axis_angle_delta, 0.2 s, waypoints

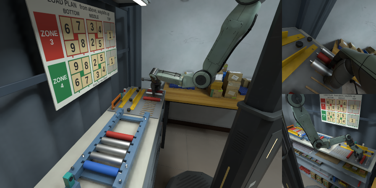R 619 103 889, 7 -6 -100, 77 -63 9, 12, tips 20 33 148, 21 77 150, 8 52 86, -13 48 77. Base. Camera -343 676 1385, 83 -38 -41, -41 -91 2

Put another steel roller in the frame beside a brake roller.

position: -0.6 0.7 2.5; rotation: 0.05 0.59 0.81 0.6; gripper: 0.0; thumb: 0.1 1.4 -0.4; index: 0.2 -1.5 -0.5; middle: 0.0 0.0 -0.6; ring: 0.0 0.0 -0.5
base: 0.0 0.0 0.0
